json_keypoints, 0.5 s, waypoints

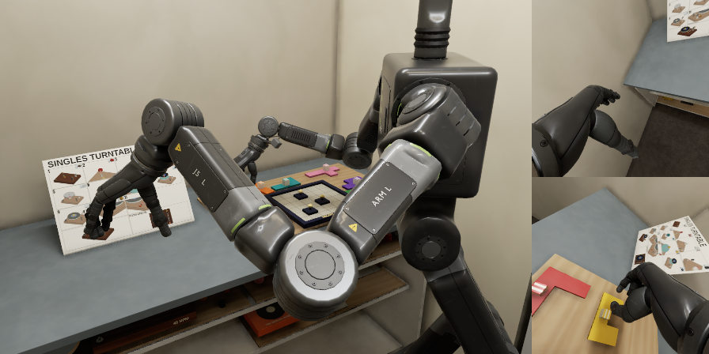R 473 -335 125, 0 0 -100, 84 54 0, 11, tips 16 27 123, 17 62 124, 6 43 73, -10 40 65, -21 39 58. L 514 313 331, 0 0 -100, -100 0 0, 96, tips 15 12 123, 21 -106 124, 4 -106 125, -13 -107 122, -28 -104 102. Base. Camera 164 901 680, 17 -91 -38, -98 -17 -4
{"right": {"points": [473.6, -335.1, 244.9, 460.4, -342.9, 124.9, 486.0, -326.2, 124.9], "thumb": [15.8, 26.9, 123.2], "index": [16.6, 61.6, 123.8], "middle": [6.1, 43.3, 72.7], "ring": [-9.7, 40.2, 64.7], "little": [-21.3, 39.0, 58.5]}, "left": {"points": [514.6, 313.0, 451.4, 456.4, 312.9, 331.5, 572.4, 312.9, 331.3], "thumb": [15.0, 12.0, 123.1], "index": [21.1, -105.6, 124.2], "middle": [4.0, -106.2, 125.3], "ring": [-12.6, -106.9, 121.5], "little": [-28.2, -104.4, 102.2]}, "base": [0.0, 0.0, 0.000]}

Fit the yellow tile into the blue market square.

{"right": {"points": [469.3, -367.0, 191.5, 454.1, -379.2, 71.6, 484.4, -355.0, 71.5], "thumb": [14.8, 22.9, 124.2], "index": [14.7, 70.6, 124.8], "middle": [6.1, 43.3, 74.7], "ring": [-9.7, 40.2, 65.7], "little": [-21.3, 39.0, 59.5]}, "left": {"points": [514.6, 313.2, 451.2, 456.3, 313.0, 331.3, 572.3, 313.0, 331.0]}, "base": [-0.1, -0.2, 0.000]}
